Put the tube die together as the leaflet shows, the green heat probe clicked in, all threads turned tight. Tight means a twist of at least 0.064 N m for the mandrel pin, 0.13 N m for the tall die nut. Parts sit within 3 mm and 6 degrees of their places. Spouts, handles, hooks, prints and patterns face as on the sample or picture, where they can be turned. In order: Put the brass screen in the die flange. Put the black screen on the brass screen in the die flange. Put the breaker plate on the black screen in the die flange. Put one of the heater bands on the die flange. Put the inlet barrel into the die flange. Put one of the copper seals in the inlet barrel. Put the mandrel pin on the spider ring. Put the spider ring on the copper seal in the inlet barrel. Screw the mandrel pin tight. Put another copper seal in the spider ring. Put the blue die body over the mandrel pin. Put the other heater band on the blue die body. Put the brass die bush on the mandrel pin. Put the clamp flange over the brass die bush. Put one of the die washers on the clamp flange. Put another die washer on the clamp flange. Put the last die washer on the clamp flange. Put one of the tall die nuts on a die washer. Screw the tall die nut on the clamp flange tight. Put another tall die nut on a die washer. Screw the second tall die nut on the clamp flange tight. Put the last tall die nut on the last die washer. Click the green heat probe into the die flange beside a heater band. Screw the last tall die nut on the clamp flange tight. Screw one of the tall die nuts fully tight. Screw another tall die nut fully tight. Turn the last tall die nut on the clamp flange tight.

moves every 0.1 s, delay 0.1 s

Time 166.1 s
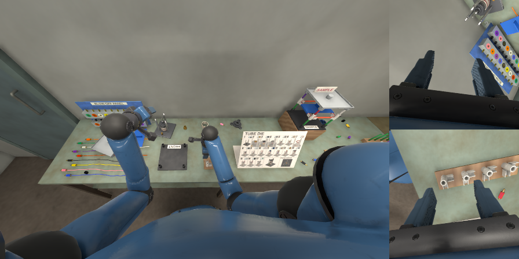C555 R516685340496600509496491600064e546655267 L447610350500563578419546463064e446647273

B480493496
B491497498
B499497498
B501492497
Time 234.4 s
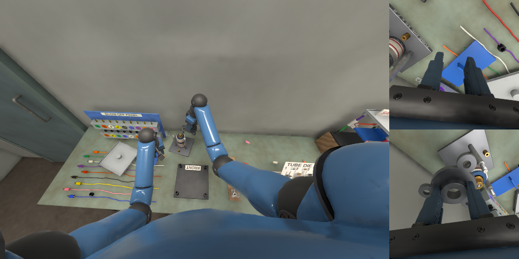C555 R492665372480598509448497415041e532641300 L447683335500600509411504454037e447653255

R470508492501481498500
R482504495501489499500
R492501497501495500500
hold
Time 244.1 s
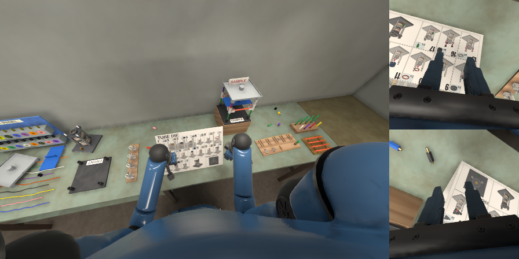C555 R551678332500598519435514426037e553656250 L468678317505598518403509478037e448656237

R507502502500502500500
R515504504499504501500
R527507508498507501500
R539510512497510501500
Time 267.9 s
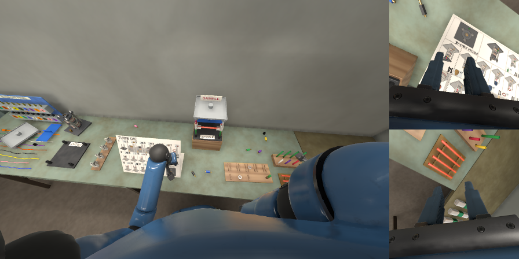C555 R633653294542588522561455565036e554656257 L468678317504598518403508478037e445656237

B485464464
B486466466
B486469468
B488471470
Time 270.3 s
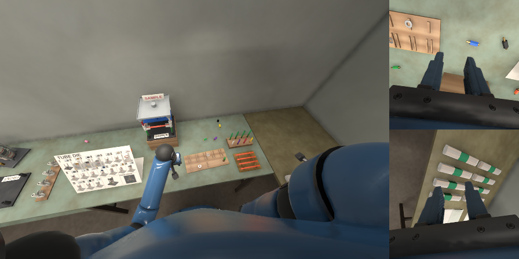C555 R633653295542588522561455565036e557656256 L474684320504599516402507483037e449656239

L534531513496508502500
L536532513496508502500
L536532512496508501500
L535532512495507501500
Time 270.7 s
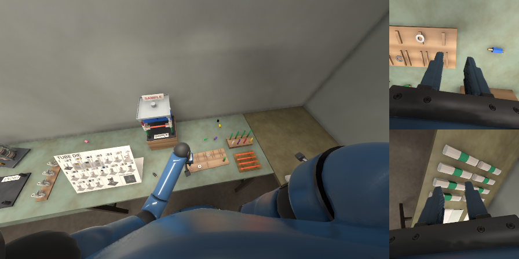C555 R633653294542588521561455565036e557656256 L489698325501600509400502494037e453655248

L535532512495507501500
L532530512496507501500
L528527510497506501500
L521519507498505500500
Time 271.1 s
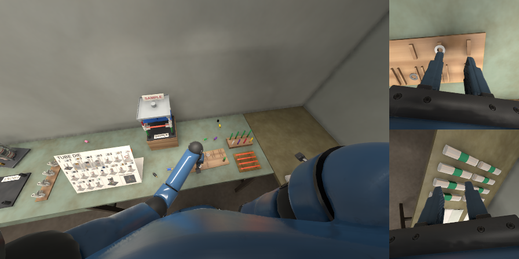C555 R633653294542588522561455565036e557656256 L504712330500600501400500504037e462651259

L512512504
L505505502
hold
L500499500
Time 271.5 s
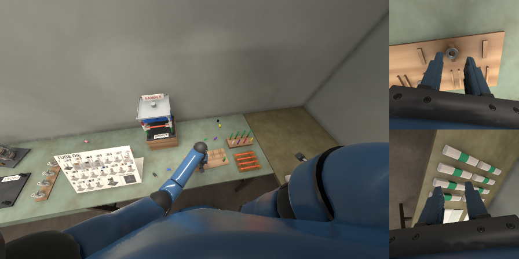C555 R633653294542588522561455565036e557656256 L508717332500600500400500508037e466648265

hold
L500500500
L501503500
L502507499
L502511499
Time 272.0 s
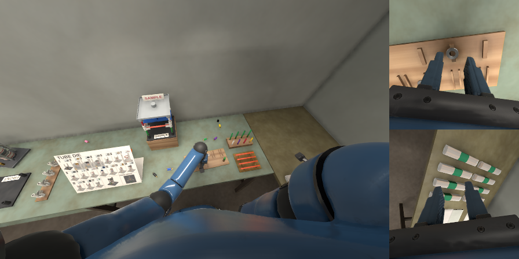C555 R633653294542588522561455565036e557656256 L509717332500600500400500508037e467648265

L502514499
L502512499
L501508500
L500504500
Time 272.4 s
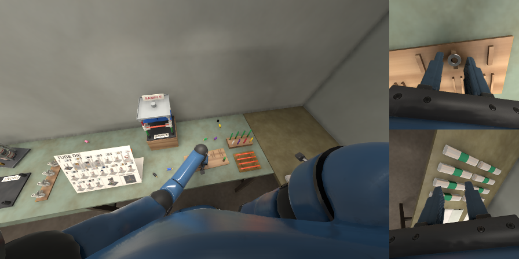C555 R633653294542588522561455565036e557656256 L510723332500600500400500508037e468647266

hold
hold
L499500500500501500473
hold
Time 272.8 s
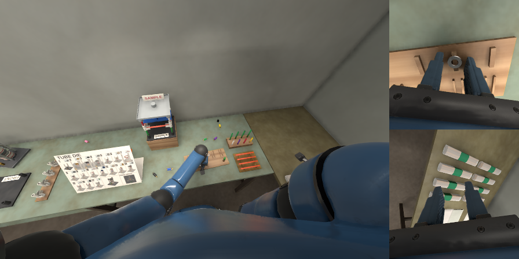C555 R633653294542588522561455565036e557656256 L510724332500600500400500508037e468647266

L500500500
hold
hold
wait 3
R494503503500498501500 L500492500
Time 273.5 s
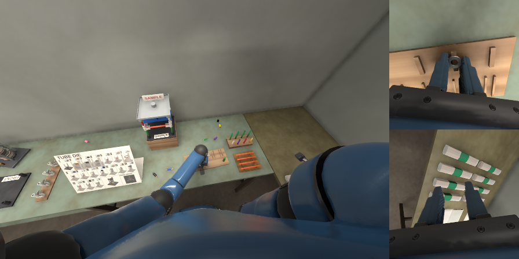C555 R633653294542588522561455565036e557656256 L510724332500600500400500509022e468647266

R487508508499495503500 L499484499
R475516514498492505500 L496474494500504500500
R465522519498488508500 L492466488501509499500
R459525523498485509500 L488463482502514499500
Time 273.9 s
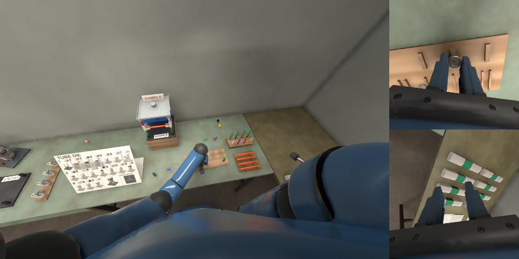C555 R627657298537590523558459570036e553656254 L509717331500600501401500511022e466649263

R457526525497484510500 L486464478502518499500
R457526525497484510500 L485464477502519500500
R458525525497484510500 L485464477502519500500
R459524525497484510500 L486465477503519500500
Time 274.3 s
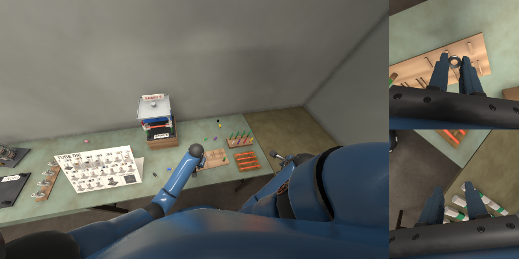C555 R609668309518595525545470584036e548656250 L503701322502600504406501535022e460653253

R460523525497484510500 L486467478503517500500
R460523524497484510500 L489475484502513500500
R460522524498483510500 L493484490501509500500
R460522525498484511500 L497493495
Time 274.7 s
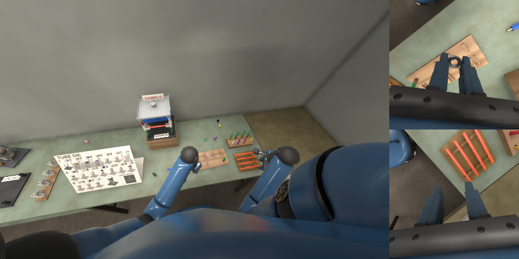C555 R590679319498598521527480594036e549656249 L498687313504600508418499557022e454655245

R459523526497484511500
R458523527497484511500 L500500500
R458523527497485511500
R457524526497487511500
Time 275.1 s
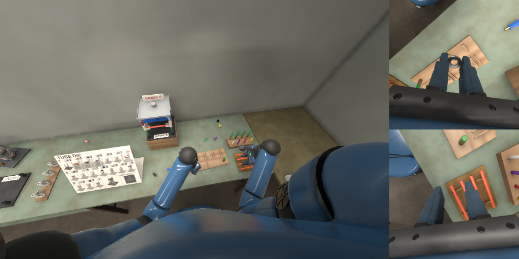C555 R572689330478597513505487599036e552656253 L497685312505600508420499560022e454655244

R456524526497488511500
R457524526497490511500
R457524526496491511500
R457525525496493511500
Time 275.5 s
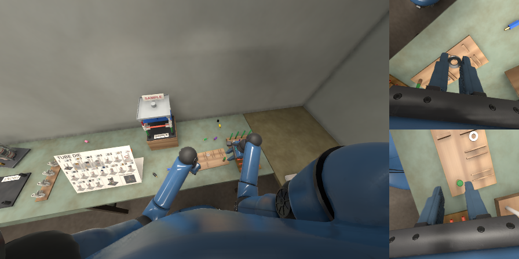C555 R553700341462592502489493599036e555656263 L497685312505600508420499560022e454655244

R458525524496495510500
R461525523496496509500
R465524520496497508500
R475518515497498506500
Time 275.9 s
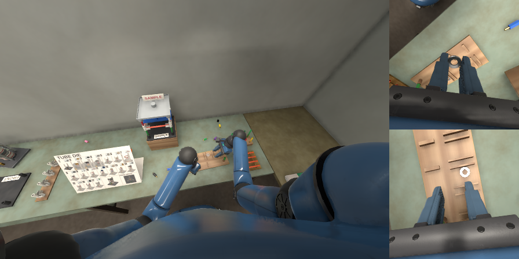C555 R534712350449585491480498598036e555653276 L497685312504600508420499560022e454655244

R485511510498499504500
R494505505
R499501502
hold
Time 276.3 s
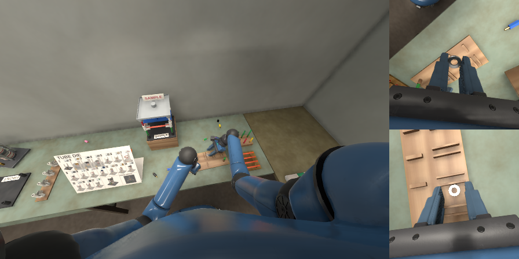C555 R526718354444582486478501597036e554651285 L497685312505600508420499560022e454655244

hold
hold
hold
R500500501
L500500500
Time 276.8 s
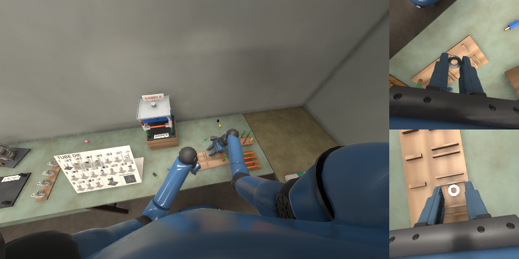C555 R526718355444582487478500598036e554651285 L497685312505600508420499560022e454655244

hold
L500500500
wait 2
R500502500501500495500
R500504499503500489500
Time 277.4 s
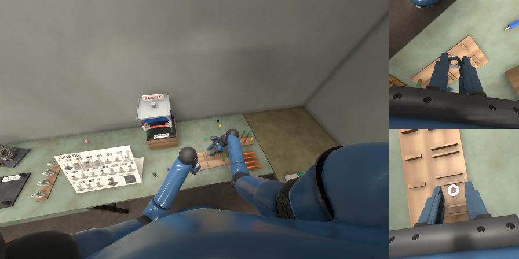C555 R526718355444582487478500598036e554651285 L497686312505600508420499560022e454655244

R499507498505500479500
R500509498506500470500
R501510498507500467500
R501510499507500470500
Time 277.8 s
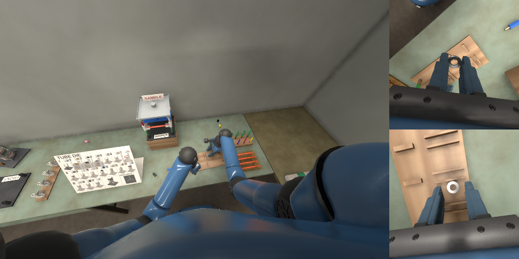C555 R526721354471595493478501598036e550652280 L497686312504600508420499560022e454655244

R501511500505500482500
R501511500502500493473
R501508500
hold
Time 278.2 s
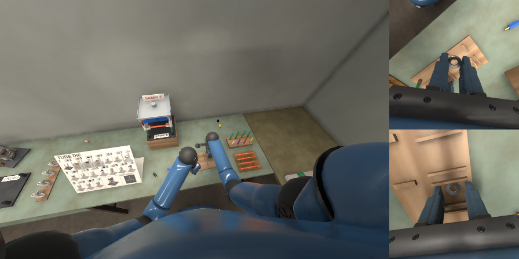C555 R527725354500600500478500598037e546653278 L497686312505600508420499560022e454655244

hold
hold
hold
hold
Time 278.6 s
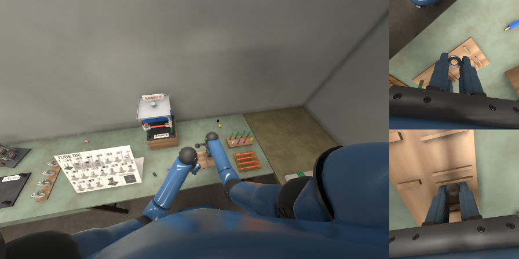C555 R527725355500600500478500598022e546653279 L497686312505600508420499560022e454655245

hold
R500497500 L496500501500499500500
R500489498500499500500 L489500502500497500500
R499476492500492500500 L479500502500494500500
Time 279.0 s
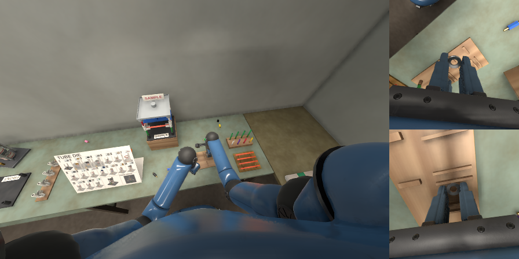C555 R527724354500600500478500597022e546653278 L495686312505600508419499559022e453655244

R498467484500484500500 L470501502500491500500
R497465472500474500500 L462501502500489500500
R496467462499466500500 L458501503500487500500
R496469457499463500500 L461501503500488501500
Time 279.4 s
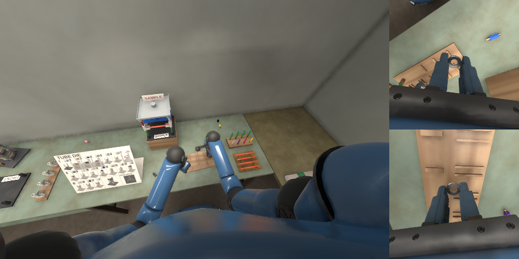C555 R526711345500600501450499586022e548655270 L481686313504600508411500546022e450656240

R496471456499462500500 L467501504500490501500
R497474458499464500500 L477500503500492501500
R497477463499468500500 L486500502500495500500
R498483473499476500500 L493500501
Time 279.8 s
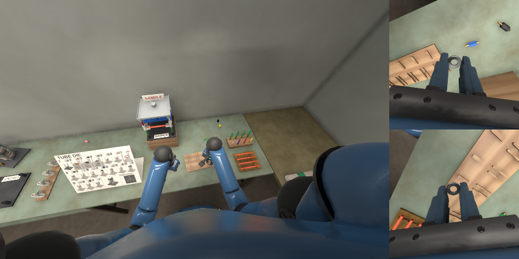C555 R525698327500600501412499548022e552656255 L469686314502600509406499533022e448656237

R498489483499485500500 L498500500
R499495492499492500500 L500500500500500501500
hold
R500500500 L500500500500500500500
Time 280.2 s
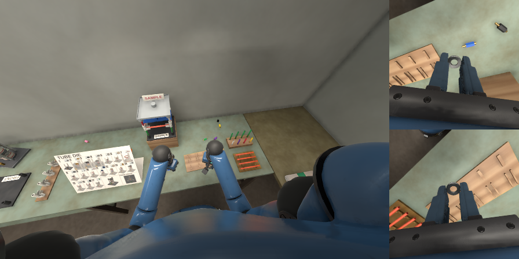C555 R524694321500600500404500529022e554656250 L468686314502600509405499533022e448656237

hold
hold
B500502500
B500505500
L500500500 B500508500
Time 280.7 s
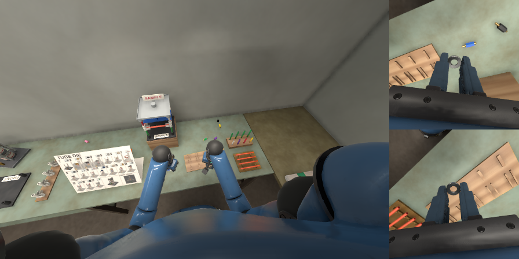C555 R524694321500600500404500529022e554656250 L467686314502600509405499533022e447656237

B500511500
B500515500
B500519500
B501521500
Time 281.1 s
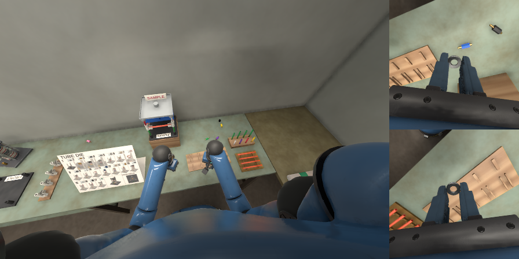C555 R524694321500600500404500530022e553656249 L467686314502600509405499533022e447656237

B501524500
B500527500
B500530500
B501533500
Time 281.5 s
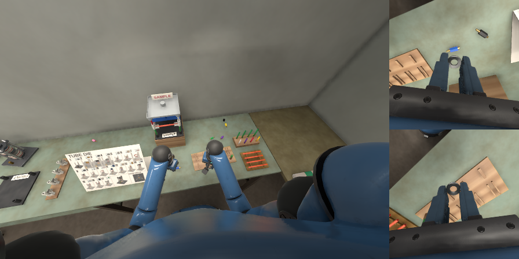C555 R524694321500600500404500530022e554656249 L467686314502600509405499533022e447656237

B501536500
B500539500
B500541500
B501544500
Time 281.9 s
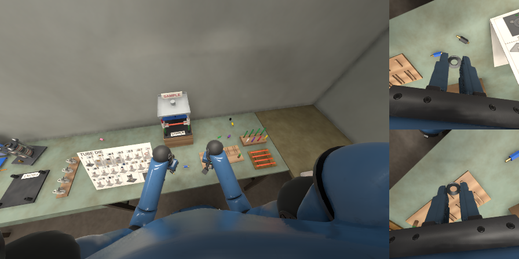C555 R524694321500600500404500530022e554656250 L467686314502600509405499533022e447656237

B501546500
B501548500
B501550500
B501552500
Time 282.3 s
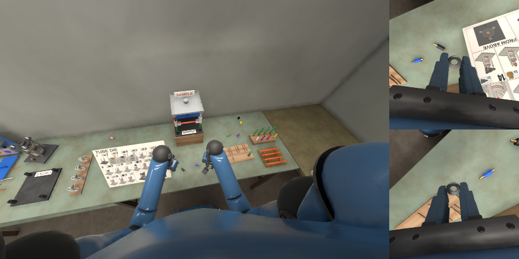C555 R524694321500600500404500530022e554656250 L467686314502600509405499533022e447656237

B500554500
B501556500
B501558500
B501559500
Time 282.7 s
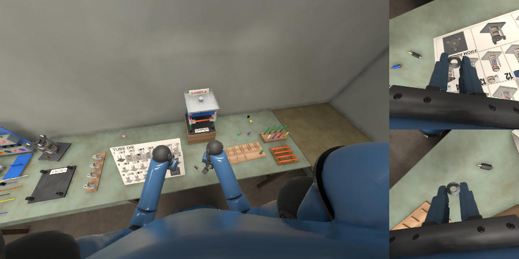C555 R524694321500600500404500530022e554656250 L467686314502600509405499533022e447656237

B501560500
B501561500
B501563500
B501563499
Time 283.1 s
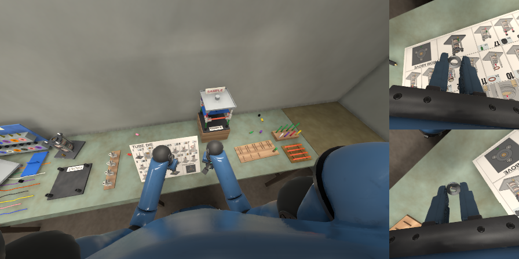C555 R524694321500600500404500530022e554656250 L468686314502600509405499533022e448656237

B501564499
B501564500
B501564500
B501564500
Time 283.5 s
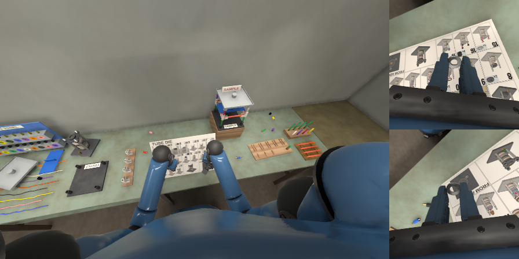C555 R524694321500600500404500530022e554656250 L468686314502600509405499533022e447656237

B501564500
B501564500
B501564500
B501563500
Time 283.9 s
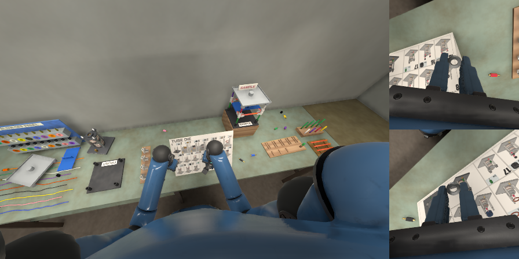C555 R524694321500600500404500530022e554656250 L468686314502600509405499533022e448656237

B501562500
B500561500
B500560500
B501559500
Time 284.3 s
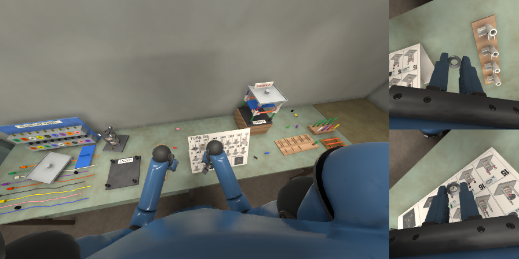C555 R524694321500600500404500530022e554656250 L468687314502600509405499533022e448656237

B501557500
B501556500
B501554500
B501553500
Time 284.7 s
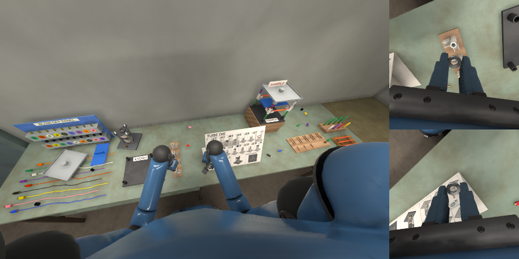C555 R524694321500600500404500530022e554656250 L468686314502600509405499533022e448656237

B501550500
B501548500
B501546500
B500544500
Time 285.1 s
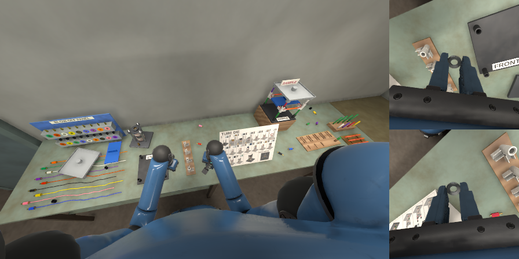C555 R524694321500600500404500530022e554656250 L468686314502600509405499533022e448656237

B500541500
B501538500
B501536500
B500533500
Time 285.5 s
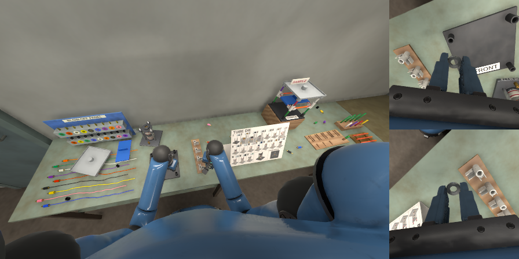C555 R524694321500600500404500530022e554656250 L468686314502600509405499533022e448656237

B500530500
B501527500
B501524500
B500521500
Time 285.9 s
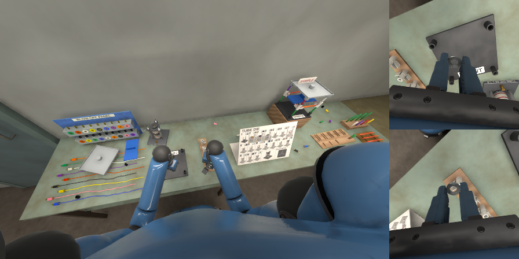C555 R524694321500600500404500530022e554656250 L468686314502600509405499533022e448656237

B500517500
B500514500
B500511500
B500508500
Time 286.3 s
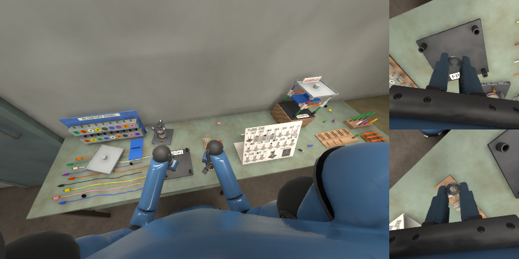C555 R524694321500600500404500530022e554656250 L468687314502600509405499533022e448656237

B500505500
B501501500
B505499504
B512498510
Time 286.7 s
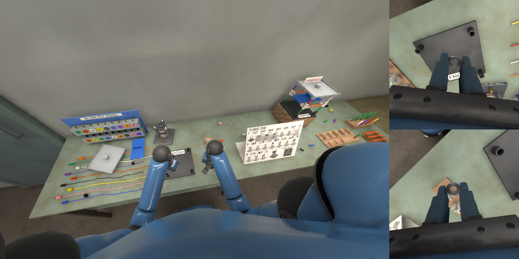C555 R524694321500600500404500530022e554656250 L468686314502600509405499533022e448656237

B519498517
B526497522
B531497526
B535497529
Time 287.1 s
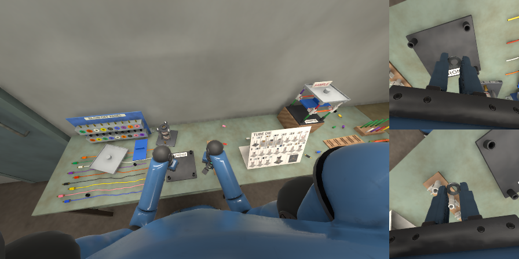C555 R524694321500600500404500530022e553656251 L467686315502600509405499533022e447656238

B536497531
B536496532
B534496531
B532497528
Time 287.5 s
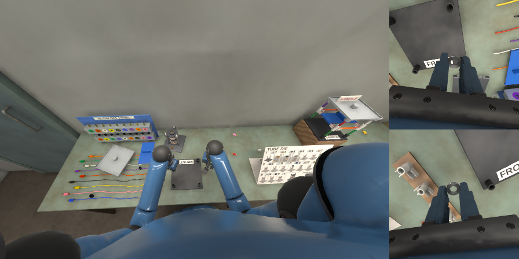C555 R524694321500600500404500530022e554656249 L468687314502600508405499533022e448656237

B528497524
B522498520
B515498515
B509499508
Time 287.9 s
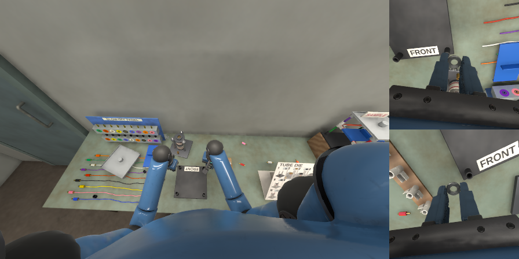C555 R524694320500600500404500530022e554656249 L468687314502600508405499533022e448656236

hold
hold
hold
hold
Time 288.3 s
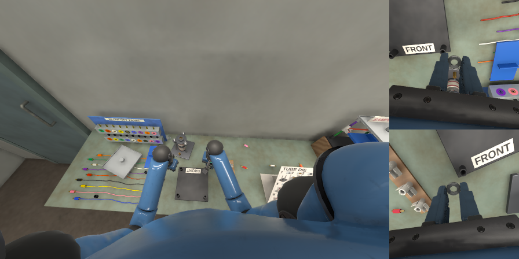C555 R524694321500600500404500530022e554656250 L468686314502600509405499533022e448656237

hold
hold
L500498507500502500500
L500496515500504500500
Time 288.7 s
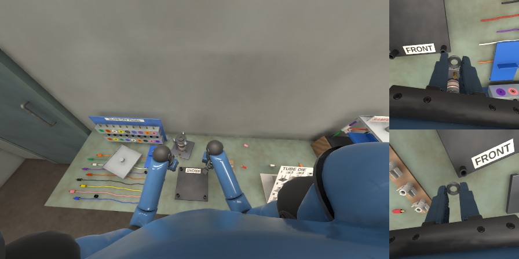C555 R524694321500600500404500530022e554656249 L468687314502600509405499533022e448656237

L500494529501507501500
L500491541501510502500
L500489549500512502500
L499488553500513501500
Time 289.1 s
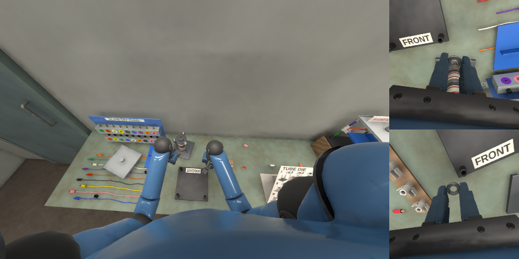C555 R524694321500600500404500530022e554656250 L467684327502600509409498542022e450655249

L499487553499514501500
L498487551498514502500
L497491548497515502500
L497496543497515501500
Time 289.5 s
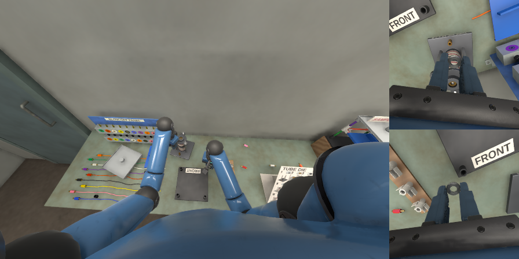C555 R524694321500600500404500530022e554656249 L467679349501600506420497560022e453647272

L498500531497511501500
L499503519498507501500
L499503508499504500500
hold
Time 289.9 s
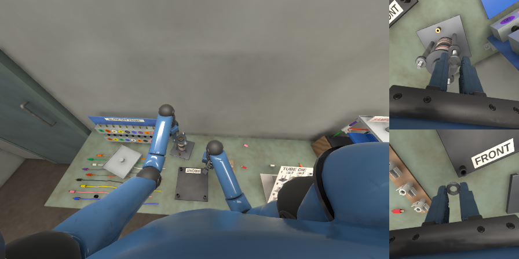C555 R524694321500600500404500530022e554656249 L465679364500600500432500573022e454638286

hold
hold
hold
hold
